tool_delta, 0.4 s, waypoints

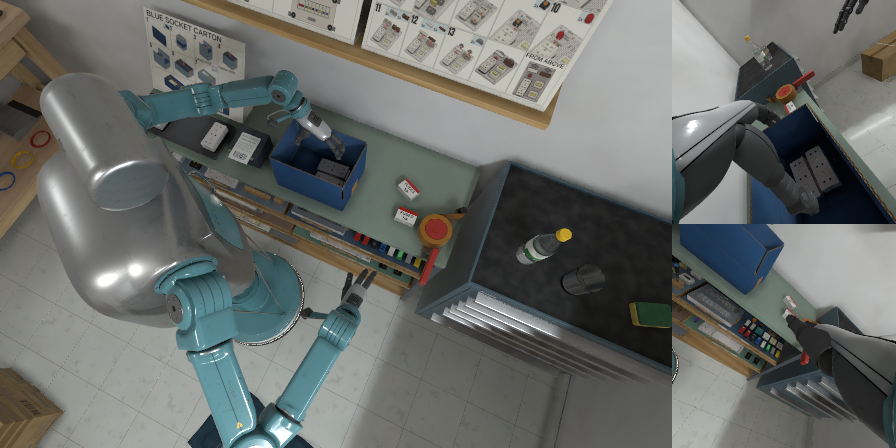R 31 1021 133, -5 100 -7, 54 9 84, 30, tips 56 104 74, 27 144 97, 4 153 102. L -64 982 598, -5 99 -12, -94 0 34, 96, tips 15 21 118, 21 -115 118, 4 -116 120. Base. Camera 2072, -1 94 34, 100 1 0

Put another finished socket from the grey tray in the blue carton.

R500500500500500500501t500500500i500500500m500500500 L496566487502507451499t500500500i500500500m500500500 B500500500
